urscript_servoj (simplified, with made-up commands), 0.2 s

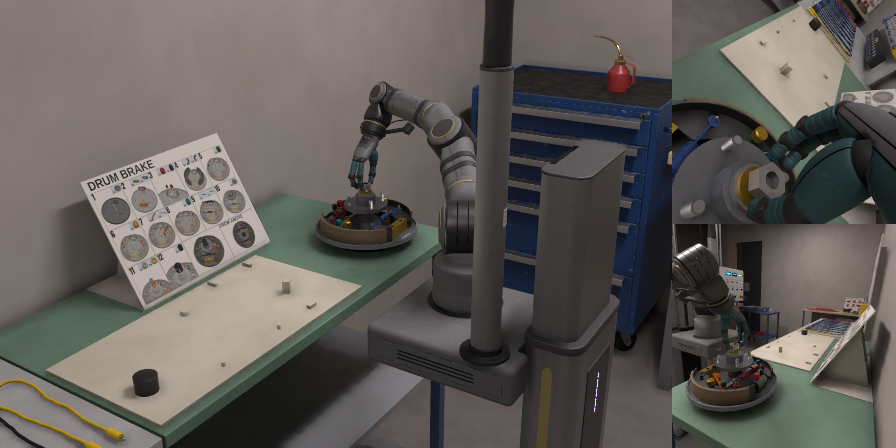R joints 62 64 61 43 -17 105 -108, 463 -247 1010, 1 0 -100, 4 100 0, 35, tips 12 16 105, 20 63 106, 5 63 105. Torso joints 547. Base. Camera -597 1320 1689, 55 -74 -38, -81 -58 -3
servoj([1.0761, 1.1179, 1.0665, 0.7465, -0.2899, 1.8244, -1.8875])
rq_move(144)
set_thumb([0.012, 0.016, 0.105])
set_index([0.020, 0.063, 0.106])
set_middle([0.005, 0.063, 0.105])
set_torso([0.547])
set_base([0.000, 0.000, 0.0000])

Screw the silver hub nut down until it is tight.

servoj([1.0556, 1.1311, 1.0605, 0.7157, -0.2976, 1.8556, -1.9007])
rq_move(145)
set_thumb([0.013, 0.016, 0.105])
set_base([0.000, 0.000, 0.0003])
